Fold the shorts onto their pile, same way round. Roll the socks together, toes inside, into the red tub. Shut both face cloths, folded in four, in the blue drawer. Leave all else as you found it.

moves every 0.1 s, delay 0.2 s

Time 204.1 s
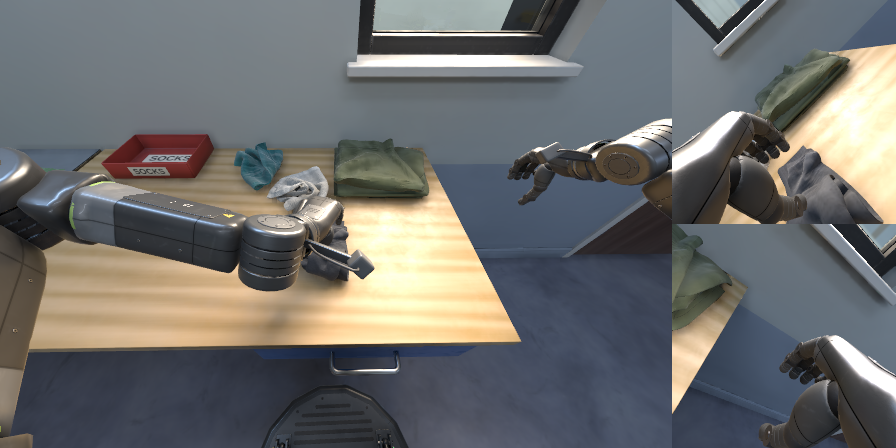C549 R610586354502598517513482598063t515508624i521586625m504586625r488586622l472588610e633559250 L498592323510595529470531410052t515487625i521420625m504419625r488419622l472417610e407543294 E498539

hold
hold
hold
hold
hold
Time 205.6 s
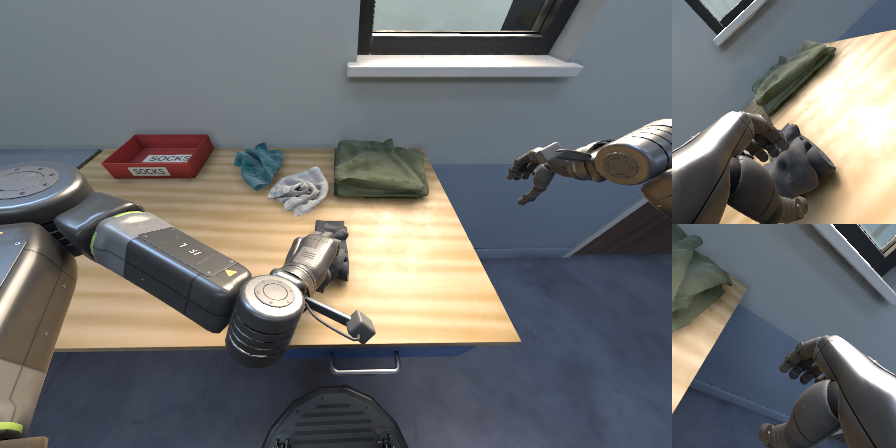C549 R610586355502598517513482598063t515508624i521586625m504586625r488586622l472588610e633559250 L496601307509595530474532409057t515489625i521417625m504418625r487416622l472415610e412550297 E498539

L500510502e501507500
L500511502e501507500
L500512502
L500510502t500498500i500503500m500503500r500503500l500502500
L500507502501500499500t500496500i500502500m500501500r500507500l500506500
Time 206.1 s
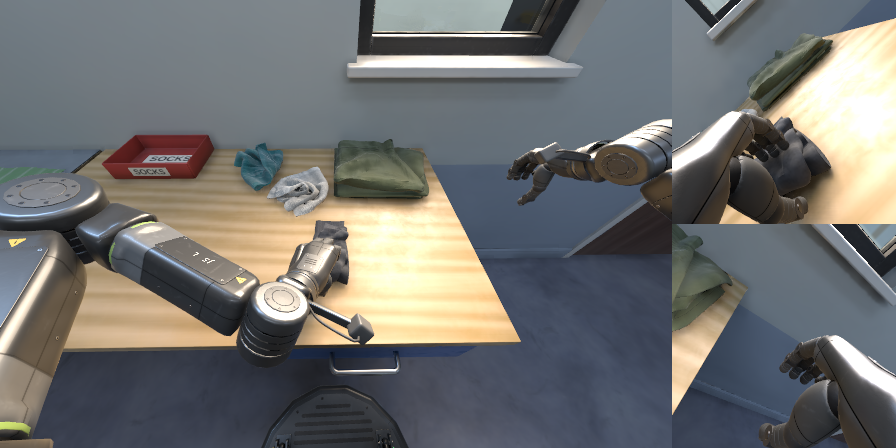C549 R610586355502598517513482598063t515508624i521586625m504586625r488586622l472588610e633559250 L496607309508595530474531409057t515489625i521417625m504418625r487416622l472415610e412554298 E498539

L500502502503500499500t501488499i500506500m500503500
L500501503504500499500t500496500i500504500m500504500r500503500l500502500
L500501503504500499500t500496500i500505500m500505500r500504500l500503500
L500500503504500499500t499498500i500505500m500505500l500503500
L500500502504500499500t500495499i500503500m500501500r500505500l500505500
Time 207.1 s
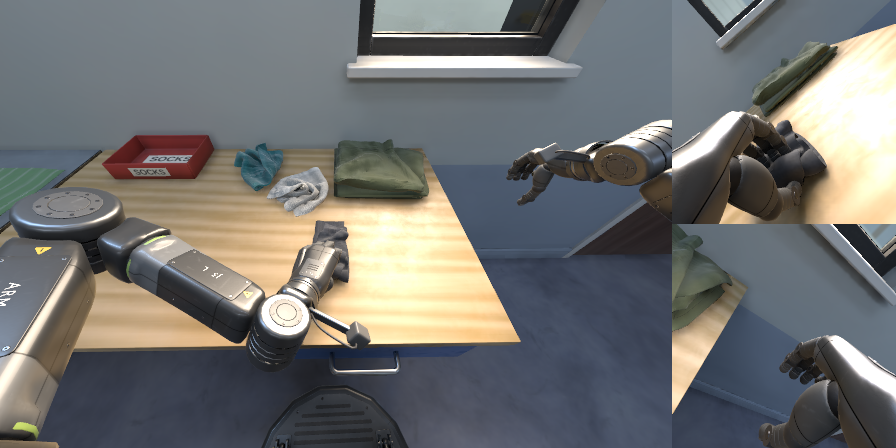C549 R610586355502598517513482598063t515508624i521586625m504586625r488586622l472588610e633559250 L497611312512591540475542413025t516468622i521430624m504427624r488428622l472427610e413560298 E498539

L500500501510500497500t501488495i500512497m501507499r500506500l500505500
L500501501511499497500t501487495i500512497m501507499r500505500l500505500
L499502502513499496500t501485494i499513496m500507499r500505500l500504500
L499501501513500496500
L499501500511501497500t501485493i500515495m500507498r500504500l500503500
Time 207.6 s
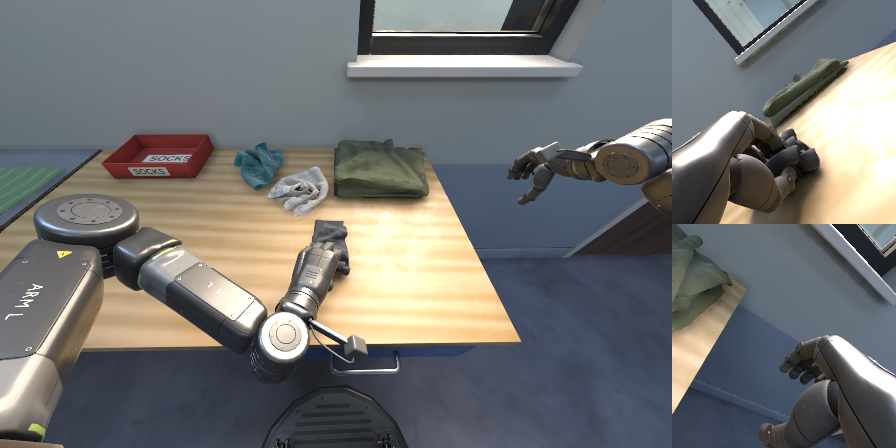C549 R610586355502598517513482598063t515508624i521586625m504586625r488586622l472588610e633559250 L498611314516581557478559422007t517457620i521436624m504435624r487435622l472434610e415565298 E498539

L500501499510500497500t501484493e499520495
L500501499510500497500i500516495m501507498l500502500e496525492
L499501499507500498500r500502499
Lr500503499l500501500
L499499500t500484493i499517495m500508497l500501500
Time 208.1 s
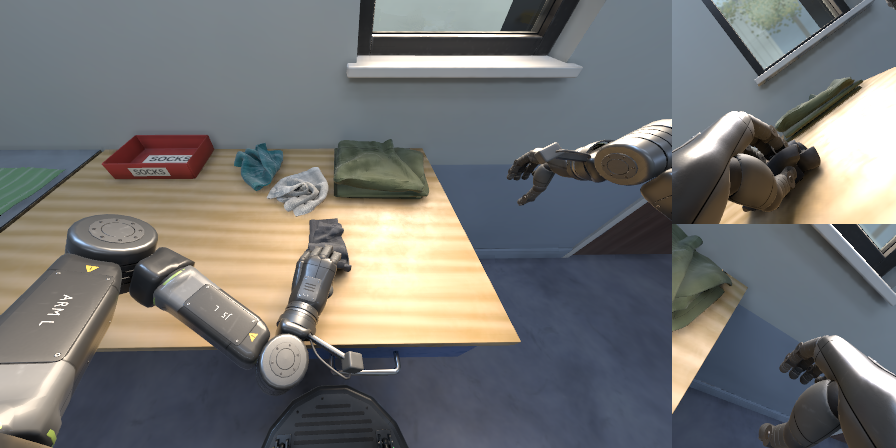C549 R610586355502598517513482598063t515508624i521586625m504586625r488586622l472588610e633559250 L498611315520569570481573434005t518456620i521435625m504436625r487438622l472438610e415573296 E498539

hold
Lt501483492l500501500
Lt501482492i499518494m500508497r500503500l500502500
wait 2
Lt501481491m501508497
hold
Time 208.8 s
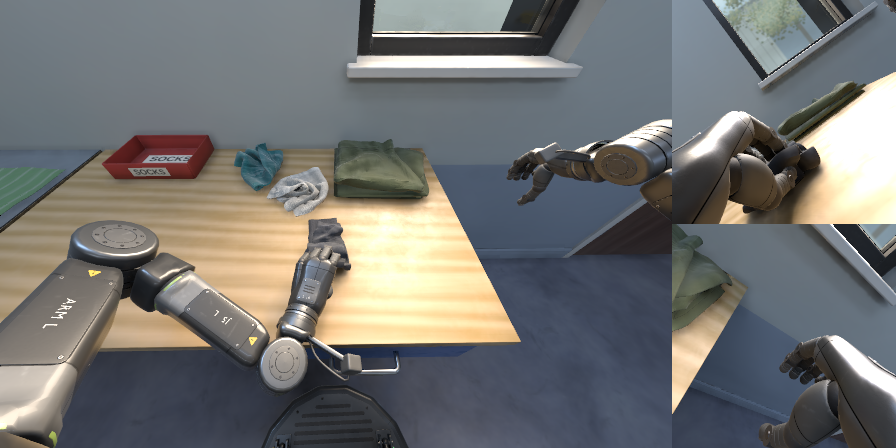C549 R610586355502598517513482598063t515508624i521586625m504586625r488586622l472588610e633559250 L498611315520567572481574436005t518456621i520436626m504438625r487441622l472441610e415574296 E498539

Li500519493
hold
L499497500495500501500m500509497r501502499
L500494501489499503500
L500491501486499504500l500501500
L500491502485500504500r500503499
L499491502485500504500e494480503
L499491502485500504500
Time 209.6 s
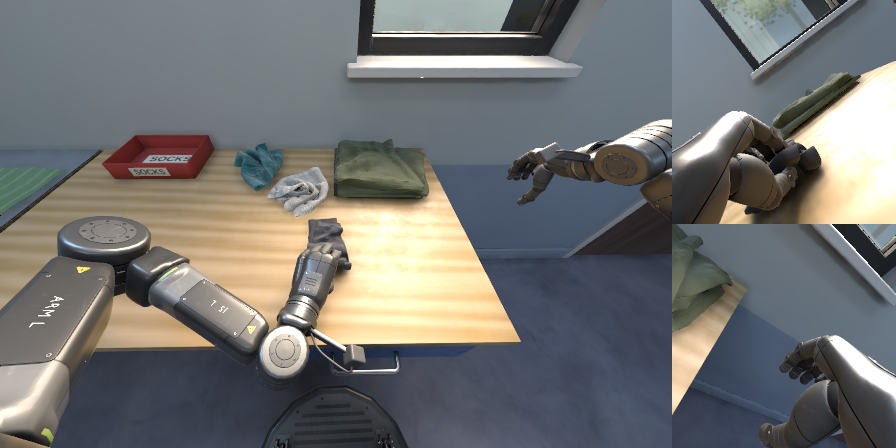C549 R610586355502598517513482598063t515508624i521586625m504586625r488586622l472588610e633559250 L498610315517576563480565427005t518457621i521436626m504438625r488441622l472441610e413571296 E498539

L500491501484500505500t501480490
L500492501484500504500
L499493502485500504500
L499493503485500504500e498481501
L500493503484500505500t501479490e500480502
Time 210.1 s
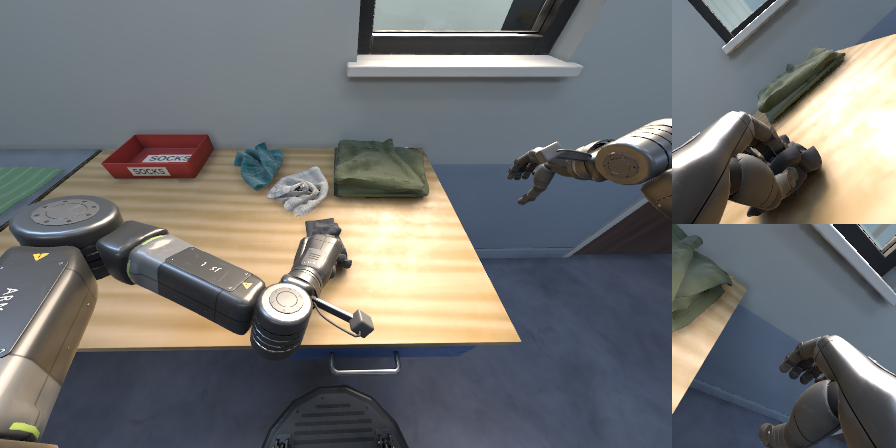C549 R610586355502598517513482598063t515508624i521586625m504586625r488586622l472588610e633559250 L498606316511591539475541412005t518458621i521436626m504439625r487442622l472442610e411561297 E498539

L500493503484500505500i499519494e501482502
L500494503484500504500m501508497r500502500l500501500e502486501
L499493504484500504500t501478490
L499492505484499504500t501477489i500519493m500508497r500502500
L499493505484499504500l500501500
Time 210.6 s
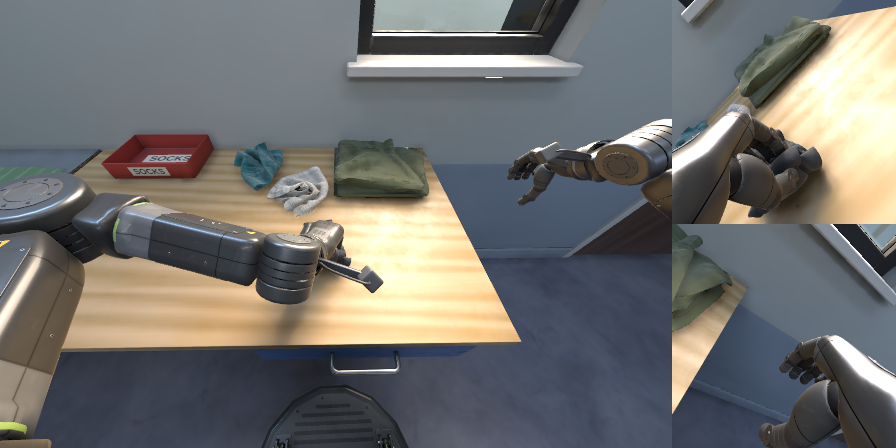C549 R610586355502598517513482598063t515508624i521586625m504586625r488586622l472588610e633559250 L498604317503599513473513405005t518459622i520437626m504440625r487443622l472442610e411553297 E498539

L500494506485500504500m500508497r500502499
L500495507485500504500t501476488
L499495507485499504500i499519493
L499496507484499505500
L499497508484500505500t500475488
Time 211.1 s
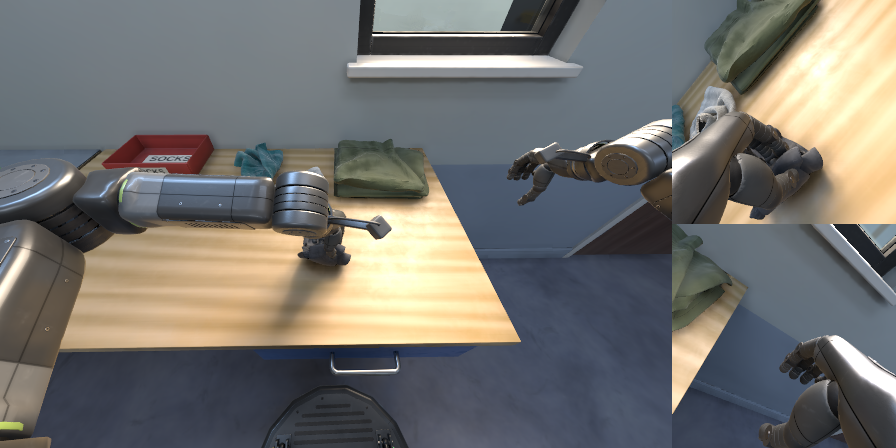C549 R610586355502598517513482598063t515508624i521586625m504586625r488586622l472588610e633559250 L498601319496599485474484405005t518459622i521438626m504441625r487444622l472443610e413549298 E498539

L500498508484500504500m501508497
L499499509484499504500r500502500l500501500
L499500510484499504500
L499501511484499504500
L499501512483499504500t501473487e524501506
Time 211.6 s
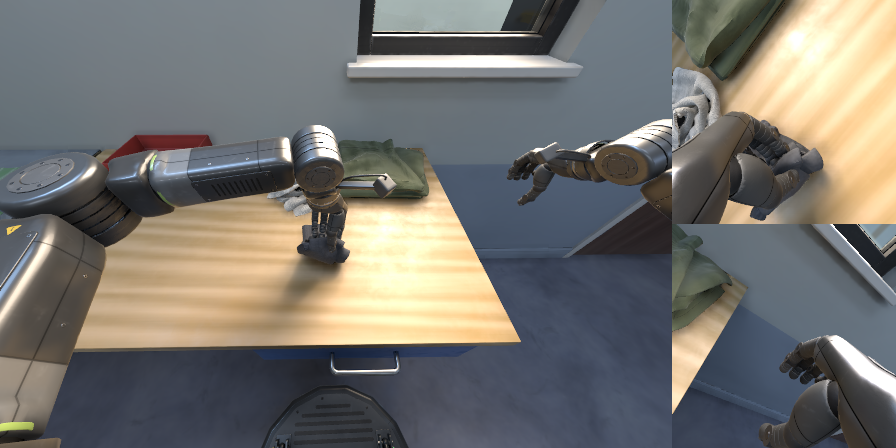C549 R610586355502598517513482598063t515508624i521586625m504586625r488586622l472588610e633559250 L498600322489590457477456413005t518460623i521439626m504441625r487444622l472444610e420549300 E498539

L498502513483499505500
L498502514484499505500i499519493m500508496
L498503514483499504500
L498503513483499504500
L498503512488499503500
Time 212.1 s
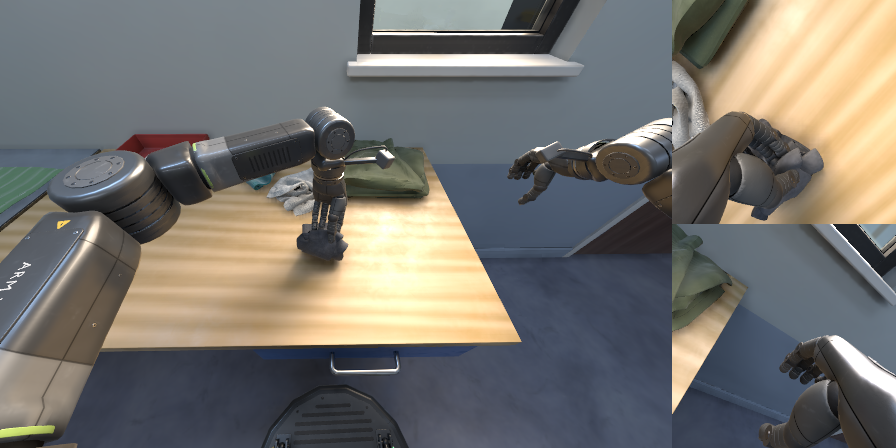C549 R610586354502598517513482598063t515508624i521586625m504586625r488586622l472588610e633559250 L497600328483572433483431430005t519460623i522439626m504441625r487445622l472444610e432550303 E498539

L498503511
L498504511499499500500
L498505511501499500500
L498507511501499500500
L498508511
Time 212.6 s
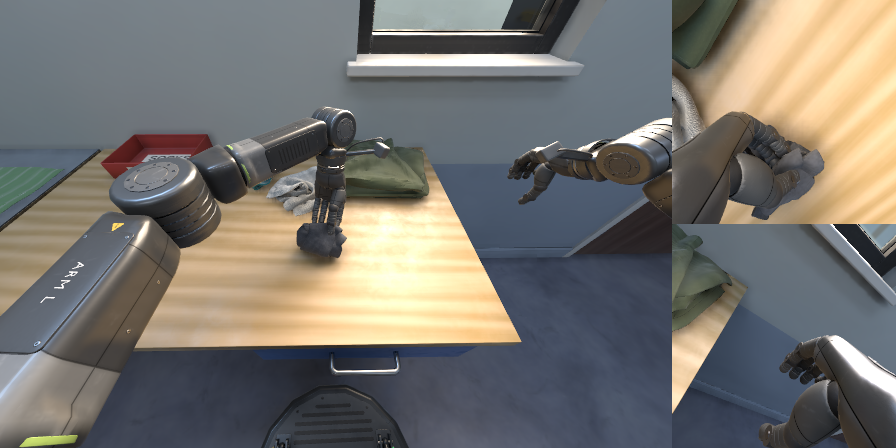C549 R610585354502598517513482598063t515508624i521586625m504586625r488586622l472588610e633559250 L497602334482558421487419443005t519460623i522439626m504442625r487445622l472444610e445553304 E498539

L498509511500499500500
L498509511
L498506507
hold
L499500500r501502500
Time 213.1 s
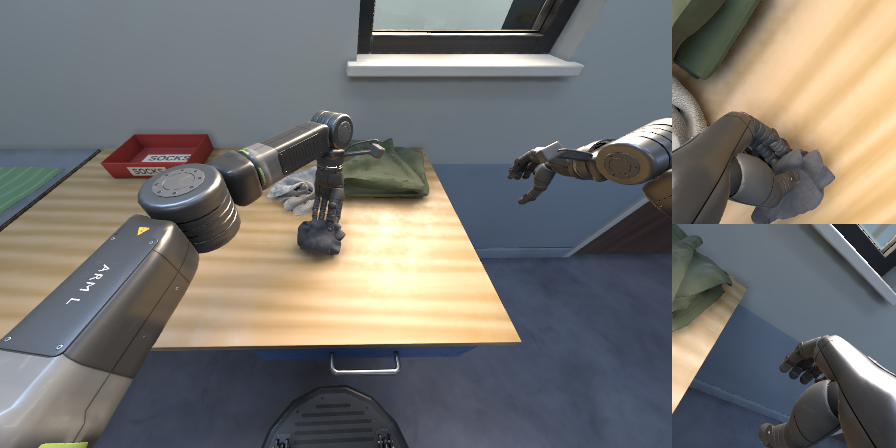C549 R610586354502598517513482598063t515508624i521586625m504586625r488586622l472588610e633559250 L496606341483559421488419443005t519460623i522439626m504442625r487445622l472444610e452555303 E498539

L499499499
hold
Lr500501499
hold
hold
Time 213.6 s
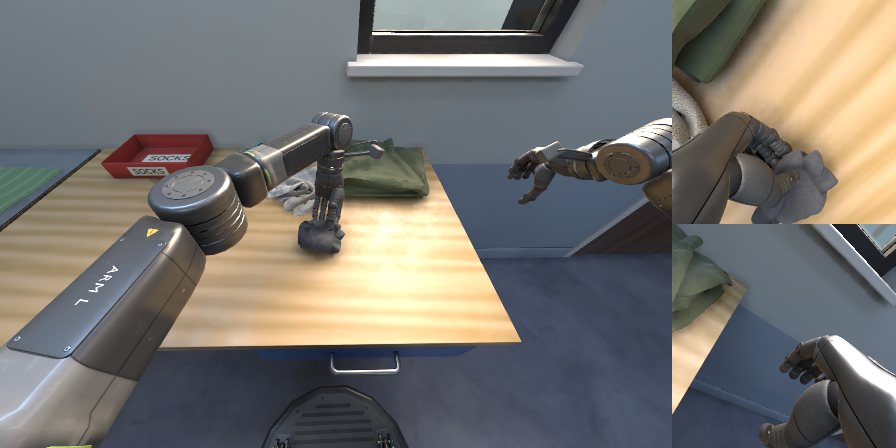C549 R610586354502598517513482598063t515508624i521586625m504586625r488586622l472588610e633559250 L496607342483559421488419442005t519460623i522439626m504442625r488446622l472444610e454555303 E498539

L499499499505499499500t499478490i498516494m500507497r500500499
L499498500511498498500t498491497i498509497m500503499r500498500l500497500
L498497499514497497500t497502500i499504499m500501500r500496500l500495500e465492502
L498497499515497497500t497505501i500501499m500499500r500495500l500494500
L499498499514498497500t496506501m500498501r500495500l500495500
L500498499513500497500t497504500m500497500
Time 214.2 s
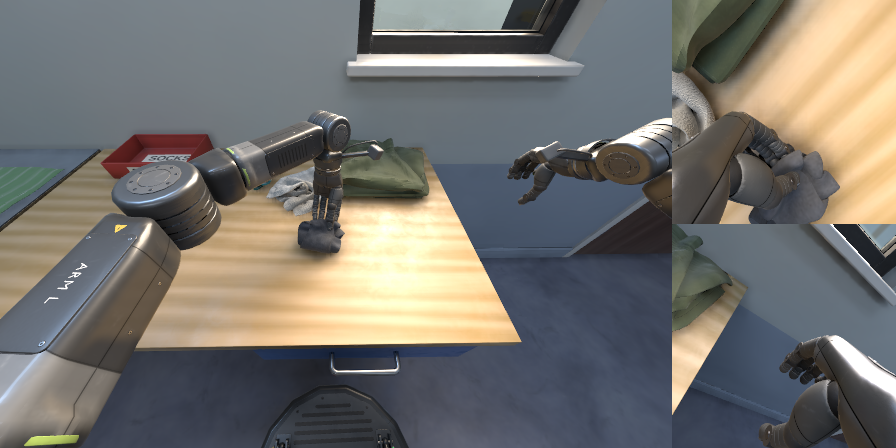C549 R610585354502598517513482598063t515508624i521586625m504586625r488586622l472588610e633559250 L496607342487570430488429431008t517463624i521440626m504441625r487443622l472441609e444553304 E498539

L500498499511500498500m500498500
L499498499511500498500t499502500i500499501r500498500l500498500
L499499500513500497500t499503500i500497500m500498500r500498500l500498500
L498499501515500497500i500496500r500498500l500497500
L499499501515500497500t500504500i500496500m500497500r500497500l500496500
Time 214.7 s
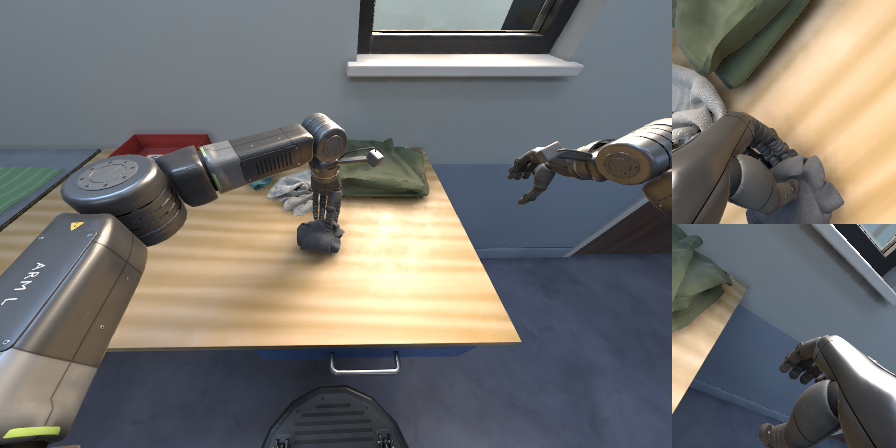C549 R610586354502598517513482598063t515508624i521586625m504586625r488586622l472588610e633559250 L497608343491586450485449415017t514470625i521438626m504438625r487438622l472436610e430551303 E498539

L500499501514500497500t500502500i500498500l500498500
L500500501513500498500t500505500i500497500m500496500r500495500l500496500
L499500502512500498500t500502500i500499500m500498500r500498500l500498500
L499500502510500498500t501506499i500495500m500495500r500495500l500495500
L499501502509500498500t501502499i500498500m500498500r500498500l500498500e496498499
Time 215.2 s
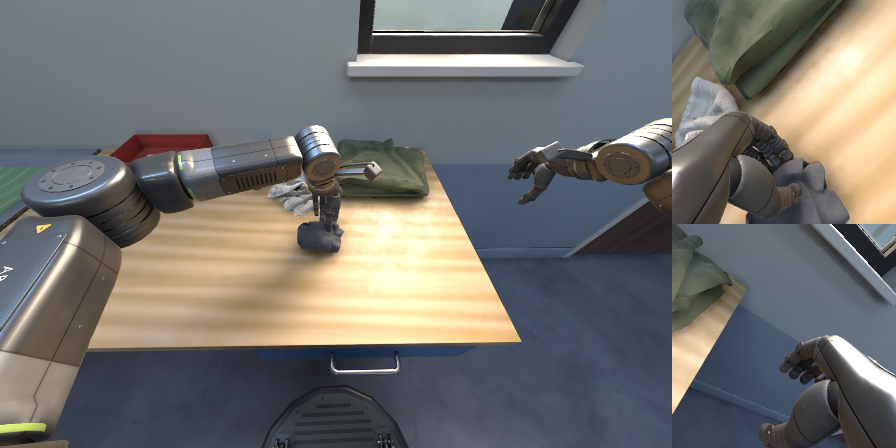C549 R610586354502598517513482598063t515508624i521586625m504586625r488586622l472588610e633559250 L497608345494595470484469406026t514475625i521434625m504434625r487433622l472432610e424550301 E498539

L500501502508500499500t501506499i500494500m500494500r500495500l500495500
L500501502508500499500t501503500i500497500m500497500r500497500l500497500
L500501502507500498500t501506500i500494500m500494500r500494500l500494500
L500501502506500498500i500497500m500497500r500497500l500497500
L499496502504500499500t500508500i500493500m500493500r500493500l500493500
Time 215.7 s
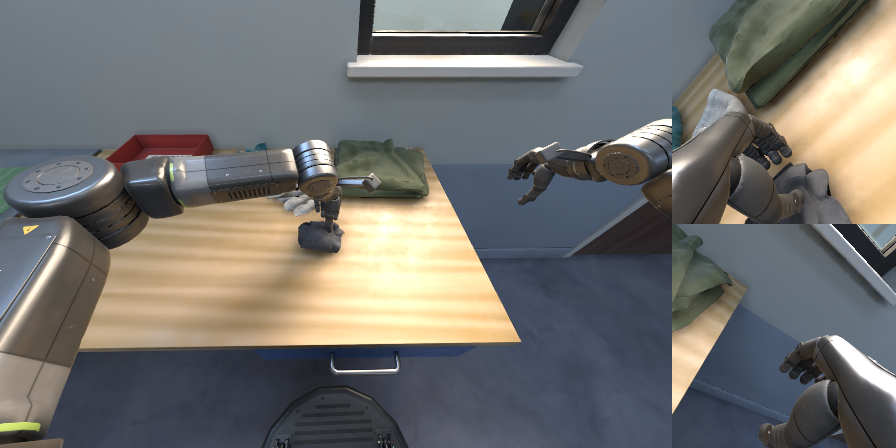C549 R610586354502598517513482598063t515508624i521586625m504586625r488586622l472588610e633559250 L497609347497599485483485403039t515482624i521428625m504428625r487428622l472426610e421550301 E498539

L499489500
L499483499
L500482499
L499482499t500498501
L499482499t500496501
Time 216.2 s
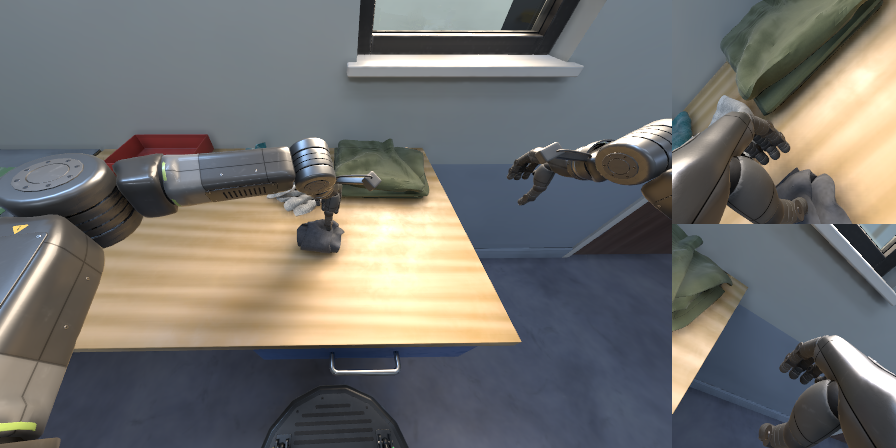C549 R610586354502598517513482598063t515508624i521586625m504586625r488586622l472588610e633559250 L497605348498599489483489402054t515490624i521421625m504421625r487421622l472419610e419549300 E498539

L499482499
L499482499t500499500i500497500m500497500r500497500l500497500e501487499
L498485493505499499500t500507500i500492500m500492500r500491500l500491499e497489498
L496488486511499499500t500510500i500489500m500489500r500489500l501492499
L494491482514499498500
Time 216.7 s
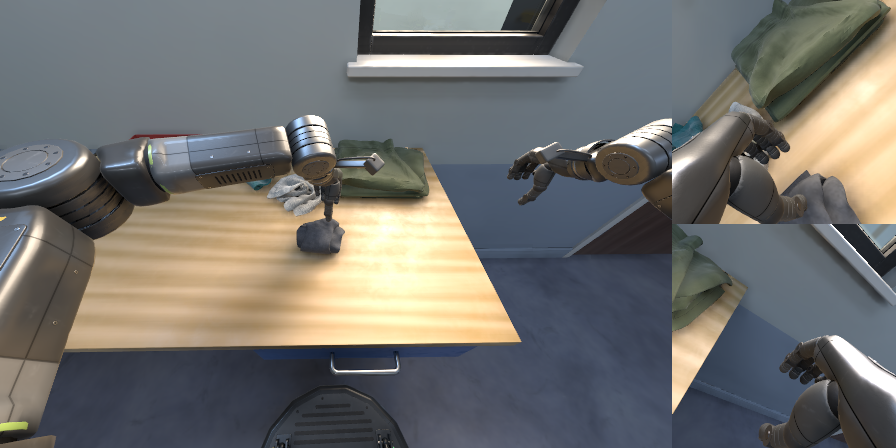C549 R610586354502598517513482598063t515508624i521586625m504586625r488586622l472588610e633559250 L497596348498599490483490402053t515487625i521419625m504419625r487419622l472416610e419544300 E498539

L494491481514499498500l501498500
L495493481514499498500l500498499
L496492481515499497500
L496492480514499497500
L495493481514499498500
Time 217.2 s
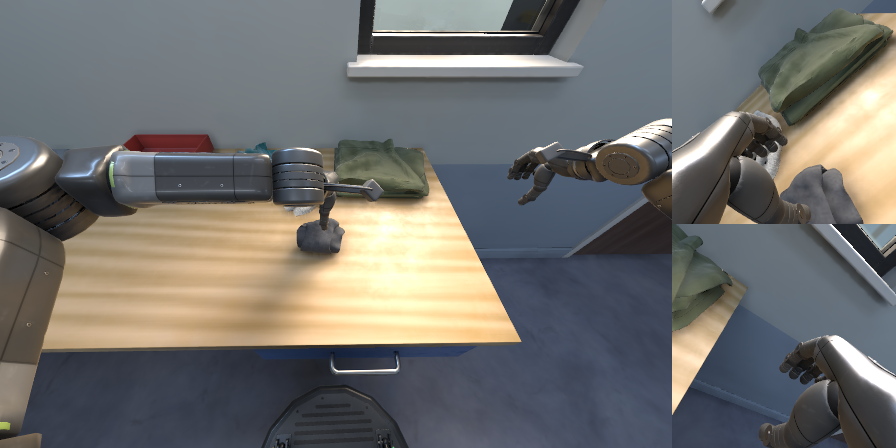C549 R610586354502598517513482598063t515508624i521586625m504586625r488586622l472588610e633559250 L495592340502599515485515402072t515497625i521409625m504409625r487409622l473410609e412542297 E498539

L496495487510499499500l499496499e498498499
L498497494
hold
hold
L499499499
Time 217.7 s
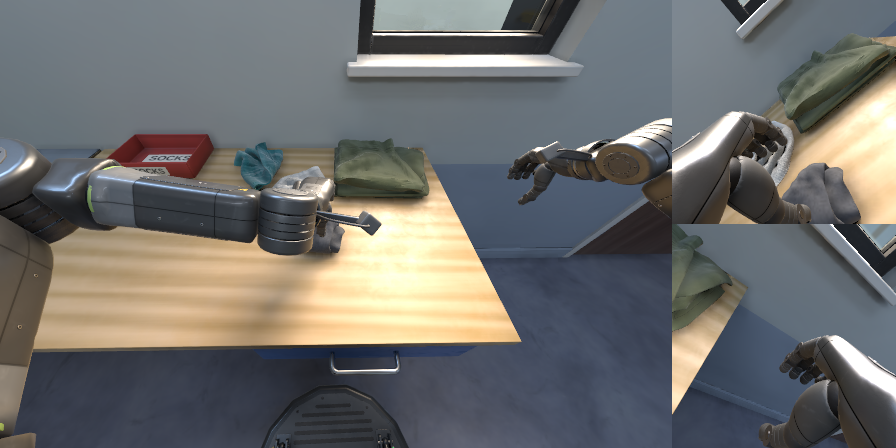C549 R610586354502598517513482598063t515508624i521586625m504586625r488586622l472588610e633559250 L494589335504595531487531406073t515497625i521409625m504409625r487409622l473408608e410542296 E498539

L499500499499500500500t500505500i500495500m500495500r500495500l500495498
L498502499496500500500t500511500i500489500m500489500r500489500l500492496
L498505500494499500500t500514499i500489500m500485500r500486500l500489495
L497506500493499500500t500510498r500489500
L497506500493499501500i500495499l499493497
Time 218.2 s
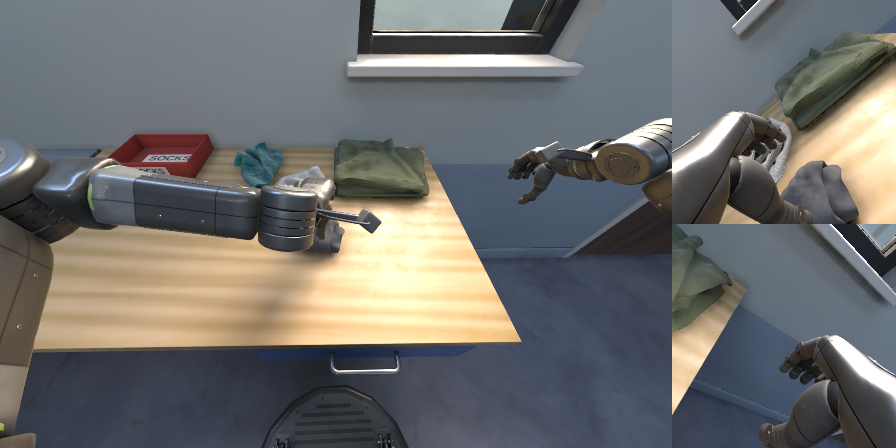C549 R610586354502598517513482598063t515508624i521586625m504586625r488586622l472588610e633559250 L494590335504596527487528405089t515505625i521401626m504402626r487401622l473403606e410542296 E498539

L497506500492499501500
L498506500492499501500
L498506499493500501500
L497506500493500501500
L497507500493499501500
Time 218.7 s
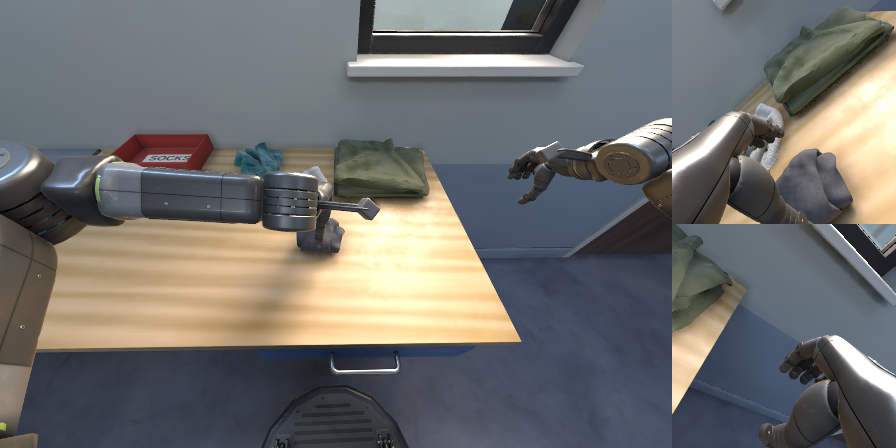C549 R610586354502598517513482598063t515508624i521586625m504586625r488586622l472588610e633559250 L493594335502599514489515402096t515512623i521396625m504394626r487393622l472396602e410543296 E498539

L497507500493499501500
L498506499493499500500
L498507500494499500500e502500501
L498511500
L499514500
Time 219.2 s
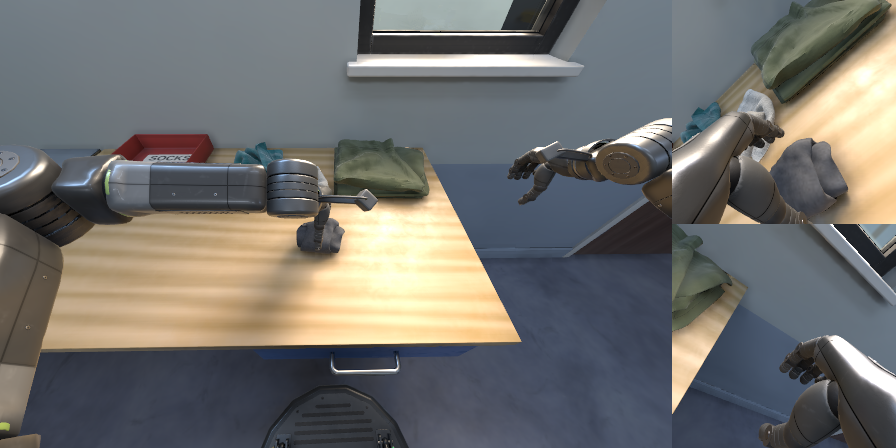C549 R610586354502598517513482598063t515508624i521586625m504586625r488586622l472588610e633559250 L492598335501600502490502401096t515512623i521396625m504394626r487393622l472396602e410544296 E498539

L499516499
L499516499
L499516499
L499516499
L499516499
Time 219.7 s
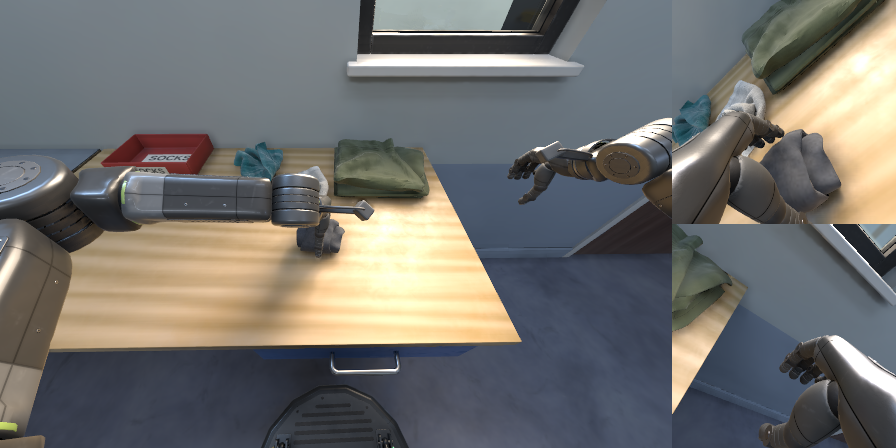C549 R610585354502598517513482598063t515508624i521586625m504586625r488586622l472588610e633559250 L492606335500600500490500401096t515512623i521396625m504394626r487393622l472396602e411547297 E498539

L500513499500500500500
hold
L499501499
Lm501500500
Lt500498501i500501500m501503500r500503500l500502501
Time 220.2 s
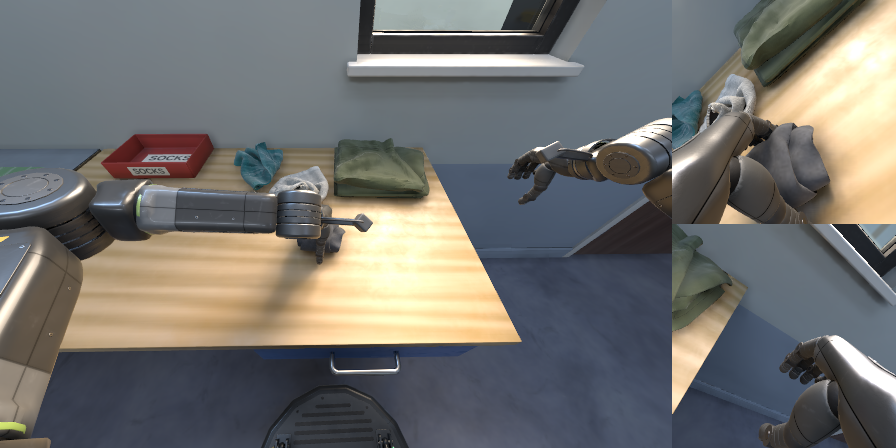C549 R610585354502598517513482598063t515508624i521586625m504586625r488586622l472588610e633559250 L492612335500600500490500401096t515512623i521396625m503393625r487393622l472396602e411552297 E498539

Lm501504500
Lt500496501i500503500m500505500r500504500l500503502
Lt500493502i500499500m500500501r500505499l500503502
Lt500498500i500497499m500502500r500500499l500499500
Lt500497501r500503500l500502501
Lt500494501i500499500m500503500r500503500l500503502
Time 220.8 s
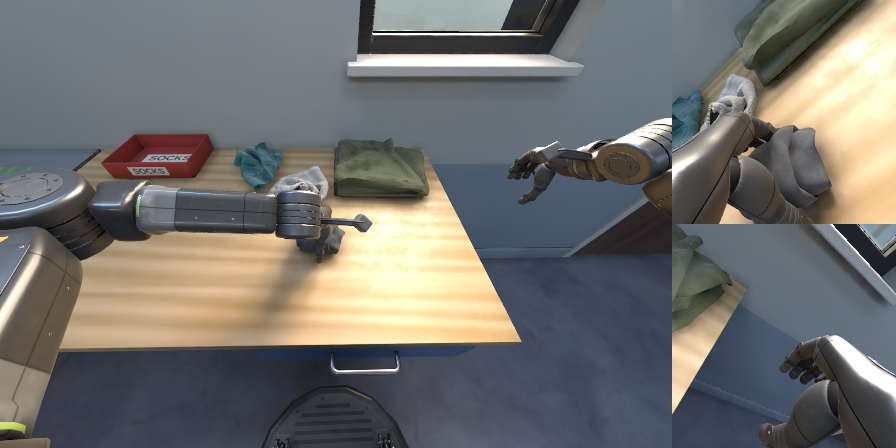C549 R610586354502598517513482598063t515508624i521586625m504586625r488586622l472588610e633559250 L492612335500600500490500401094t515508624i521401626m504396625r487398622l472398604e411552297 E498539

Lt500499500i500500499m500503500r500503500l500502501
Li500501499m500504500
Lm500501500r500501500l500501500
Lt500496501i500501501m500502501r500503500l500503501
Lt500500499i500501500m500502500r500499500l500499500
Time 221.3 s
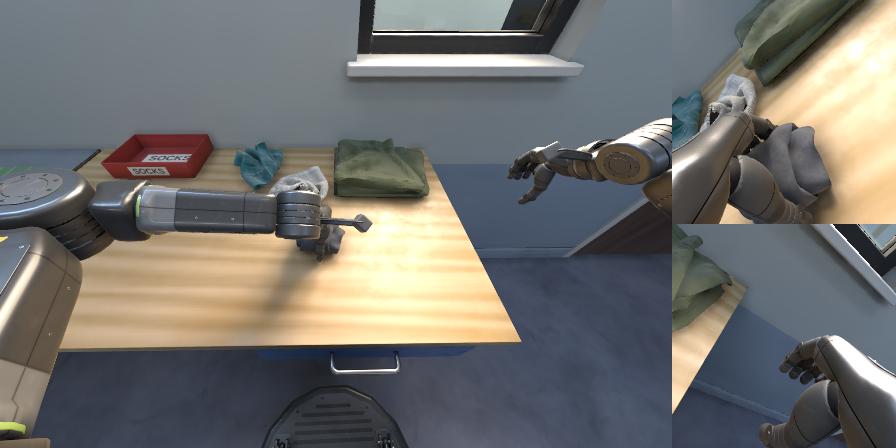C549 R610586354502598517513482598063t515508624i521586625m504586625r488586622l472588610e633559250 L492612335500600500490500401090t515504625i521400625m504399625r487401621l472401605e411552297 E498539

Lt500498499i500504500m500505500r500501500
Lt500499500i500501500m500501500r500502500l500501501
Lt500492501i500505500m500504500r500505500l500505502
Lt500491501i500506500m500504500r500506500l500506503
Li500506500
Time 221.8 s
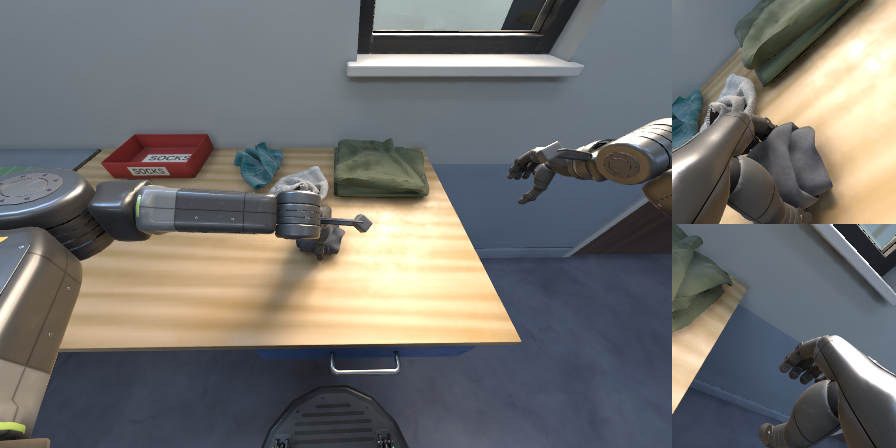C549 R610586354502598517513482598063t515508624i521586625m504586625r488586622l472588610e633559250 L492612335500600500490500401086t515502625i521402626m504401625r487404621l472402606e411552297 E498539

Lt500495500m500503500l500502501
Lt500495500i500504501m500504501r500503500l500503501
Lr500503500
Li500504500m500504500r500503500l500503501
Lt500497500r500502500
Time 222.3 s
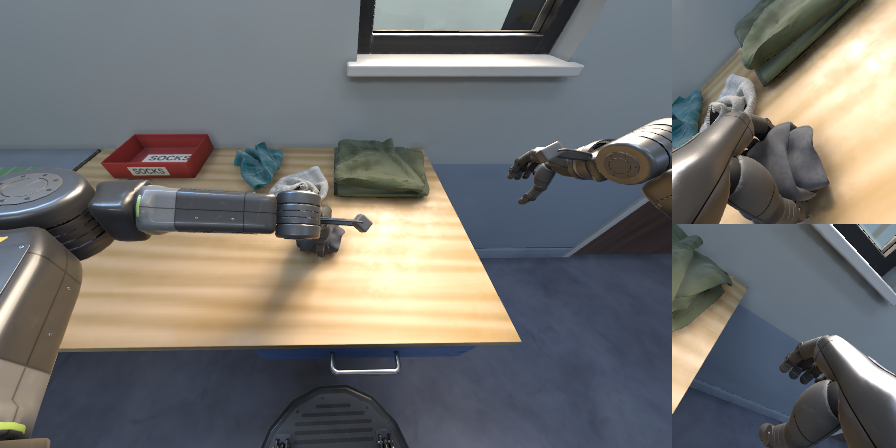C549 R610585354502598517513482598063t515508624i521586625m504586625r488586622l472588610e633559250 L492612335500600500490500401070t515492625i521409626m504406625r487410621l472409608e411552297 E498539

Li500503500m500503500r500502500l500502501
Lt500496499i500503500m500503500r500503500l500503500
Li500504500m500504500r500503500
Lt500496499i500504499m500504500r500503500l500503500
Lt500495499i500506499m500505500r500505500l500503500
Lt500495500i500506500m500506500r500505500l500505500
Lt500494500i500506500m500506500r500506500l500505500
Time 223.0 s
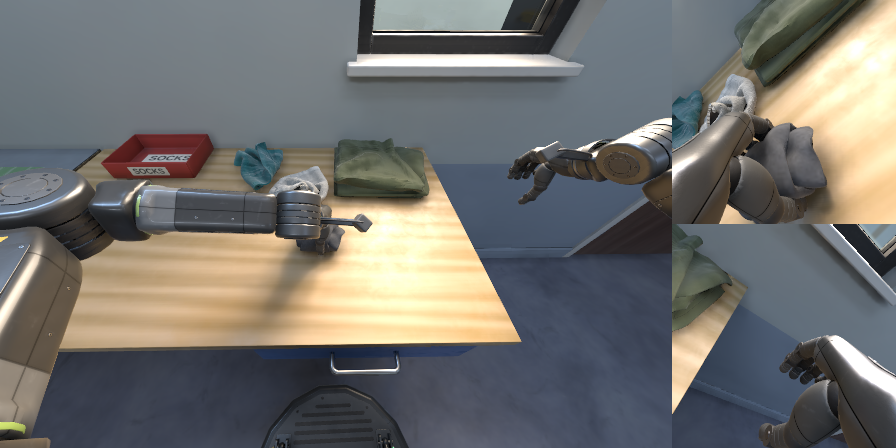C549 R610585354502598517513482598063t515508624i521586625m504586625r488586622l472588610e633559250 L492612335500600500490500401059t515487624i521414626m504412625r487415621l472414609e411552297 E498539

Lt500494500i500506500m500505500r500505500l500504500
Lt500494499i500506500m500505500r500505500l500504500
Lt500495499i500505500m500505500r500505500l500504500
Lt500496499i500505500m500505500r500504500l500504500
Lt500498500r500504500l500504500
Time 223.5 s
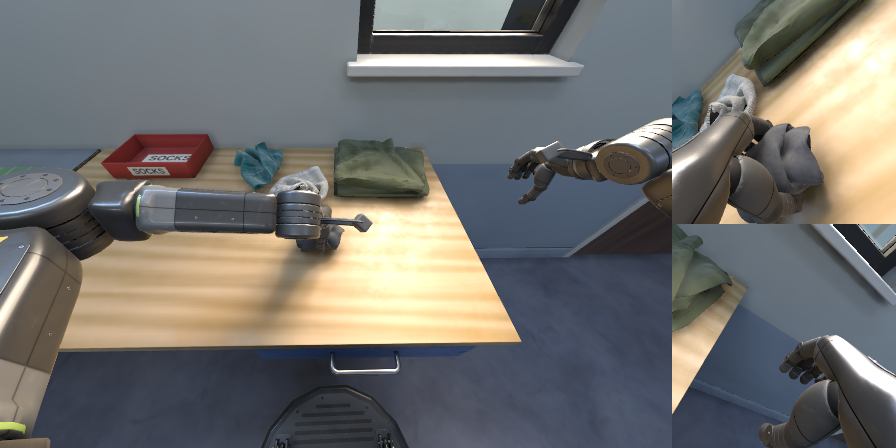C549 R610585354502598517513482598063t515508624i521586625m504586625r488586622l472588610e633559250 L492612335500600500490500401043t515479624i521422625m504419625r487423621l472421609e411552297 E498539

Lt500500501r500503500
Lm500502500r500503500l500503500
Lt500501500r500503500
Lm500502500l500502500
Lt500499500r500502500l500502500
L499498499t500499500r500501500l500501500
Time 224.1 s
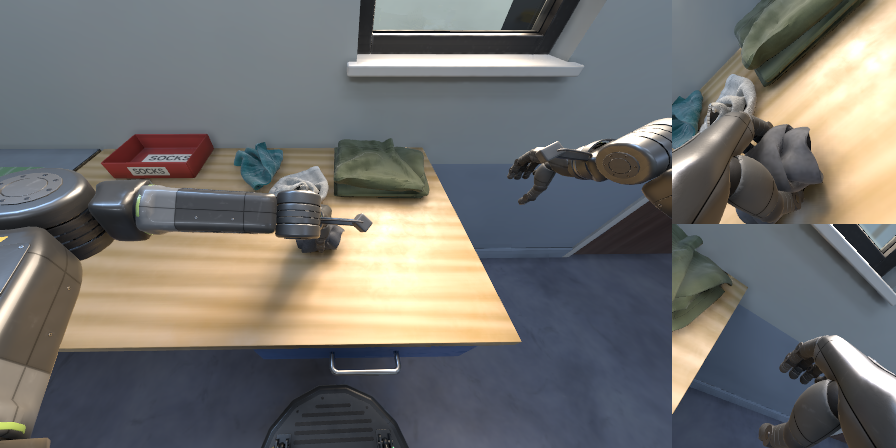C549 R610585354502598517513482598063t515508624i521586625m504586625r488586622l472588610e633559250 L492612335500600500490500401040t515479624i521425625m505424625r487429622l472427609e411552297 E498539

L499494499t500501500i501500500m499500500r500497500l500497500
L499490499t500503500i500499500r500494500l500494500e501492500
L499488499m500499500r500494500l500494500
L500487499t500502500i500499500
L500486499
L499484500501500500500
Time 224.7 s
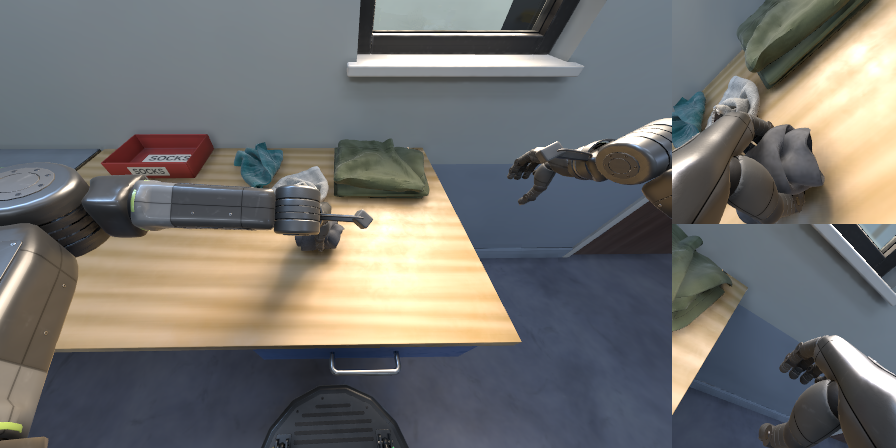C549 R610586354502598517513482598063t515508624i521586625m504586625r488586622l472588610e633559250 L492609335500600500490500401042t515482624i521424625m504425625r487425622l472423609e411550297 E498539

L498482500502500500500
L496481500502500500500
L495480501502500500500
L494478503503500499500e495487496
L493477504503500499500
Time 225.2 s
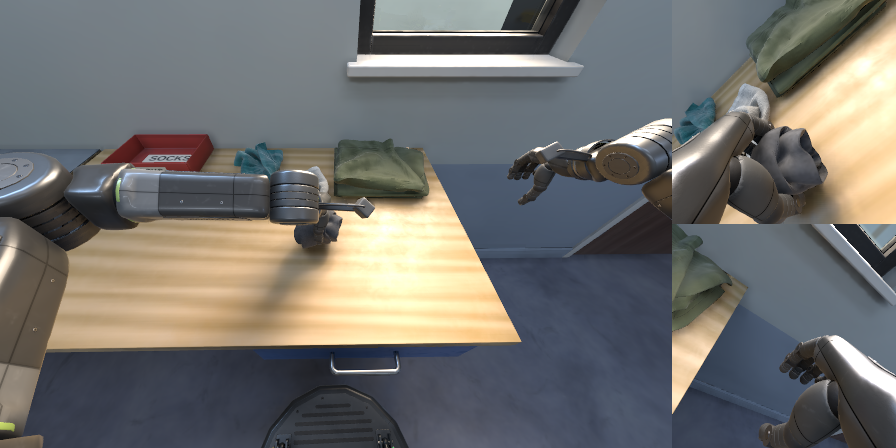C549 R610586354502598517513482598063t515508624i521586625m504586625r488586622l472588610e633559250 L491601335500600502490502401044t515483624i521424625m504424625r487423622l472422609e410545296 E498539

L492475504
L491474505502500500500
L490472506503500500500
L489471506503500500500
L492478504
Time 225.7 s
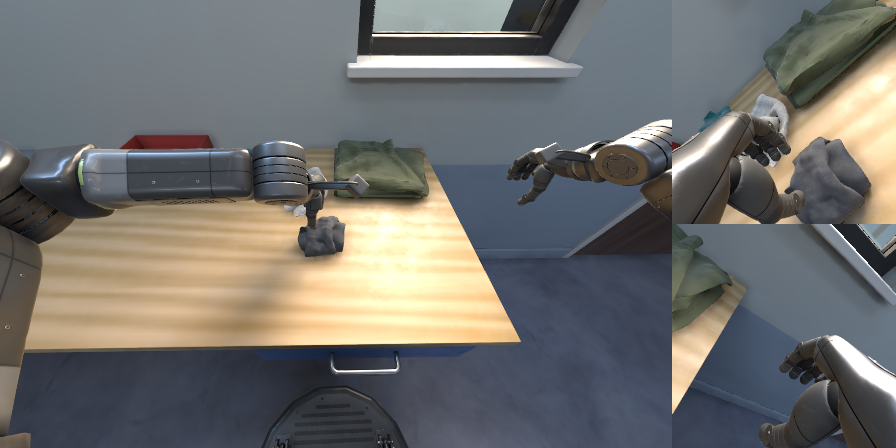C549 R610586355502598517513482598063t515508624i521586625m504586625r488586622l472588610e633559250 L488590338501600506490506401044t515483624i521424625m504424625r487423622l472422609e407540294 E498539

hold
L498498500
hold
hold
hold
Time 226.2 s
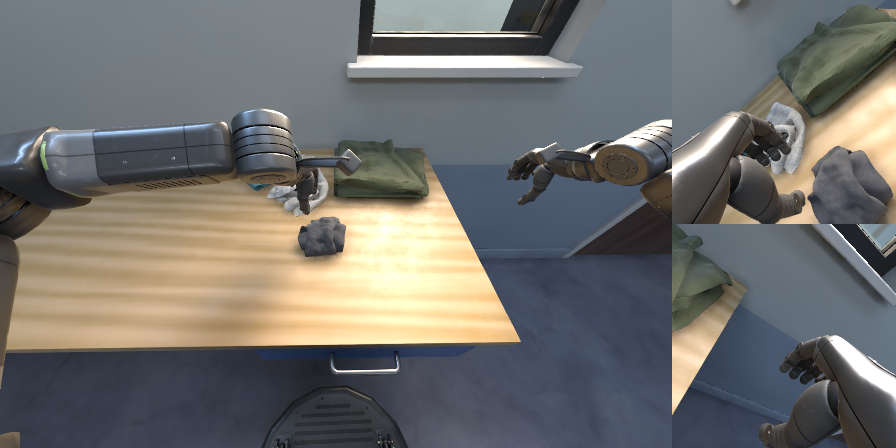C549 R610586355502598517513482598063t515508624i521586625m504586625r488586622l472588610e633559250 L485582340501600508490508401044t515483624i521424625m504424625r487423622l472422609e405537292 E498539

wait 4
L503507492503499500500t500505500i500495500m500495500r500495500l500494500
L507514484506498499500t500509500i500491500m500491500r500491500l500491500e504503503
L509519480508498499500t500508500i500492500
L509519481508498499500
L509520481507498500500
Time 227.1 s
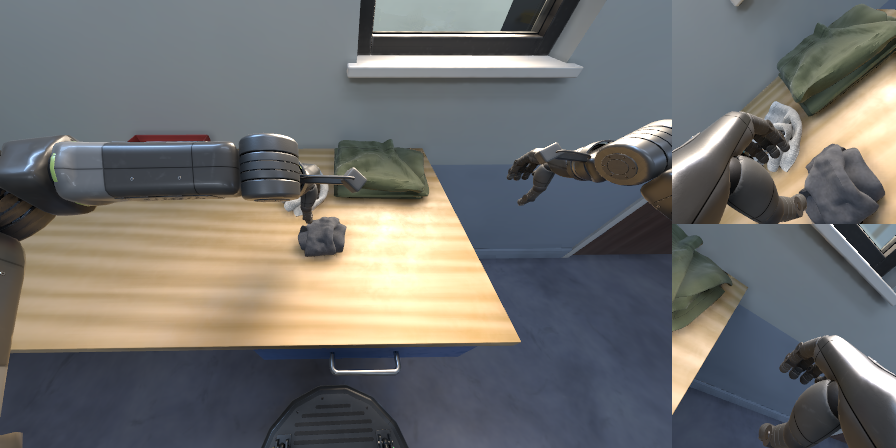C549 R610586355502598517513482598063t515508624i521586625m504586625r488586622l472588610e633559250 L488587336501599516492516402058t515490624i521416625m504416625r487416622l472413609e406538293 E498539

L509519481507497500500
L509519480508497499500
L508518482507498499500
L505516489504499500500
L501512497e507506503
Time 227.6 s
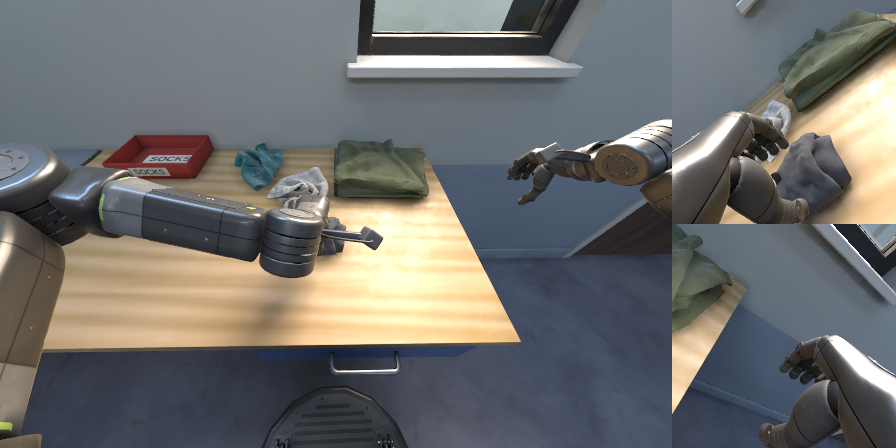C549 R610586355502598517513482598063t515508624i521586625m504586625r488586622l472588610e633559250 L492596328501596527496527404061t515491624i521415625m504415625r487414622l472413609e411544297 E498539

L499511501e503504502
L499511502e501505501
L499511502e501507501
L500510502501500499500e501507501
L500511501
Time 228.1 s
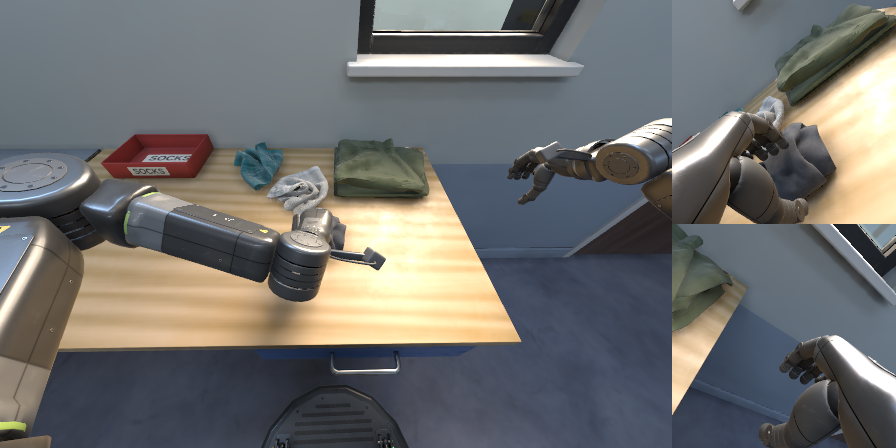C549 R610586355502598517513482598063t515508624i521586625m504586625r488586622l472588610e633559250 L493603327500596529497529404061t515491624i521415625m504415625r487414622l472413609e415548298 E498539

L499510501
L499511501
L499510502t500497500i500503500m500502500r500503500l500503500
L499507502501500500500t500495500i500502500m500501500r500506500l500506500
L499502503502500500500t500489499i500505500m500502500
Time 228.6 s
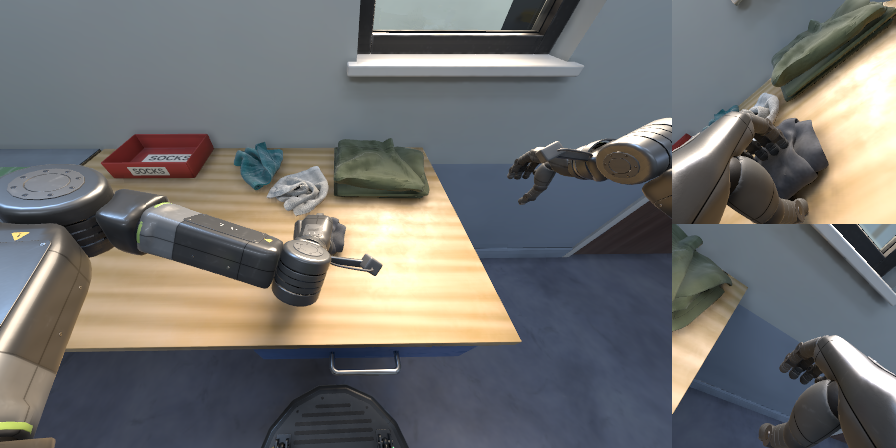C549 R610585354502598517513482598063t515508624i521586625m504586625r488586622l472588610e633559250 L493609328501595530497530405061t515491624i521415625m504415625r487414622l472413609e415551299 E498539

L499501502503500500500t500495500i500504500m500504500l500502500
L499500503504500500500t500496500i500505500r500505500l500504500
L500500502504500500500t500498500i500505500m500504500r500505500l500504500
L500500502504500500500t500497500i500505500m500506500r500505500l500504500
L499501502505500500500i500505500r500505500l500504500
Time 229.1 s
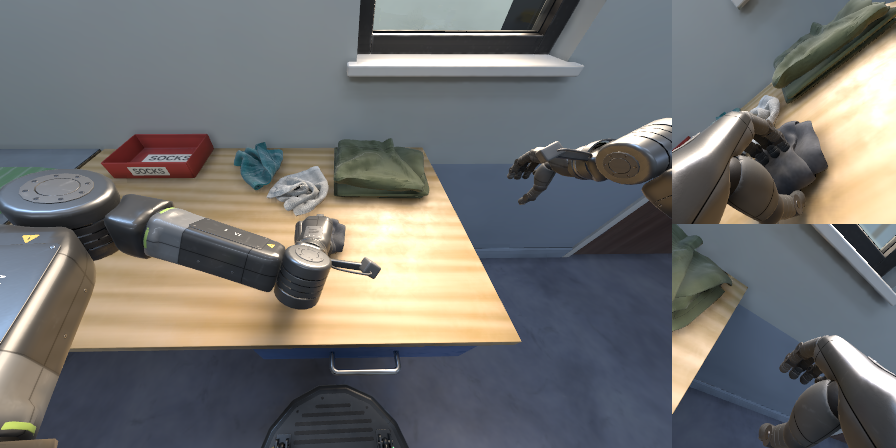C549 R610585354502598517513482598063t515508624i521586625m504586625r488586622l472588610e633559250 L493610330501594535497535406048t515483624i521421625m504420625r487422622l472420609e415553299 E498539

L499501503506500499500t500497500i500505500m500506500r500505500l500504500
L499501503507500499500t500497500i500505500r500505500l500504500e504502501
L499502503508500500500t500495500i500505500m500506500r500505500l500505500
L499502503509500500500t500496501i500505500m500504501r500505500l500505500
L499502502511500500500t500496501i500507500m500506501r500505500l500505500
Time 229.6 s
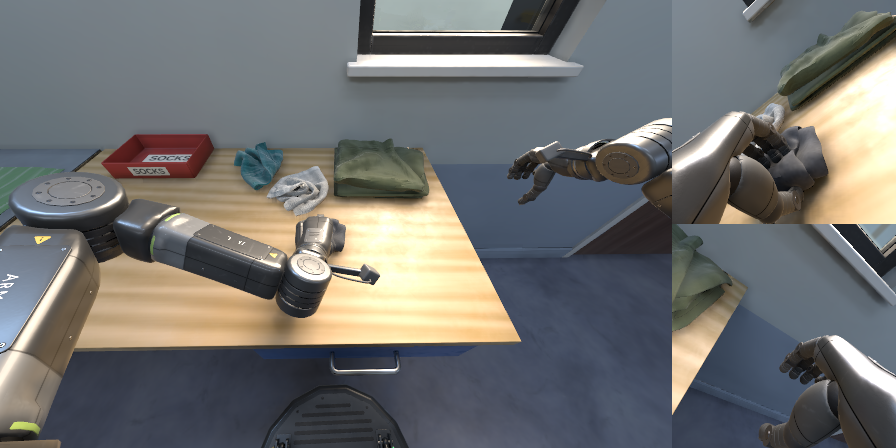C549 R610586355502598517513482598063t515508624i521586625m504586625r488586622l472588610e633559250 L494610332502590544497544410035t515478624i521428625m504427625r487429622l472426609e416555299 E498539

L498503502513500500500t500493500i500505500r500505500l500505500
L498503502514500500500t500495500i500505500m500505500r500506500l500505500
L499503502514499499500i500506500m500506500r500506500l500506500e510508503
L499502501513500499500t499498501m500506500l500505500
L499502500512500499500t499498500i500507499m500506499
